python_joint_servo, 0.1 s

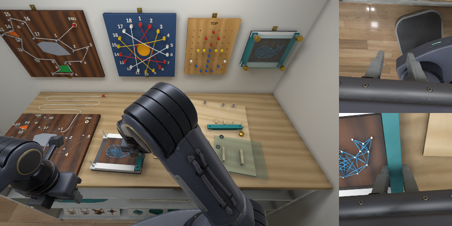R joints -56 54 -35 102 12 39 41, 424 3 48, 6 -2 -100, -35 -94 0, 23. L joints -17 -13 3 129 -19 72 7, 254 201 221, 0 0 -100, -34 -94 0, 40. Torso joints 510. Base. Head -16 47. Camera 48 -21 703, 65 -19 -73, -28 -96 0
right.servo_j([-0.973, 0.942, -0.607, 1.785, 0.214, 0.674, 0.721])
right.gripper.move(0.023)
left.servo_j([-0.289, -0.220, 0.058, 2.252, -0.334, 1.251, 0.128])
left.gripper.move(0.040)
torso.move(0.510)
base.move(0.000, 0.000, 0.000)
head.move(-0.287, 0.822)

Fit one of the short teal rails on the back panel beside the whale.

right.servo_j([-0.972, 0.945, -0.604, 1.786, 0.214, 0.669, 0.720])
right.gripper.move(0.013)
